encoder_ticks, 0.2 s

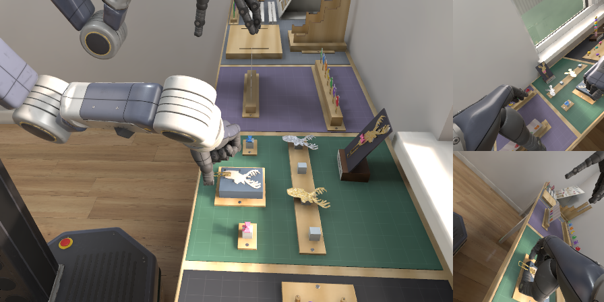R joints -30 30 61 88 13 -109 -103, 464 -177 33, 11 0 -99, 20 98 2, 13, tips 17 27 106, 17 67 108, 6 43 74, -9 40 65, -21 39 59. L joints -1 33 -14 107 18 -95 5, 511 52 208, 7 -17 -98, -92 36 -13, 96, tips 15 12 123, 21 -106 124, 4 -106 125, -13 -107 122, -28 -104 102. Torso joints 620. Camera 457 -671 475, 5 78 -63, 100 -9 -3
1707,2395,2742,3055,2192,810,879,13,17,27,106,17,67,108,6,43,74,-9,40,65,-21,39,59,2036,2425,1892,3269,2248,972,2105,96,15,12,123,21,-106,124,4,-106,125,-13,-107,122,-28,-104,102,620

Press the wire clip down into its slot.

1712,2385,2723,3069,2190,848,842,13,17,27,106,17,67,108,6,43,74,-10,40,65,-21,39,59,2036,2425,1892,3269,2248,972,2105,96,15,12,123,21,-106,124,4,-106,125,-13,-107,122,-28,-104,102,620
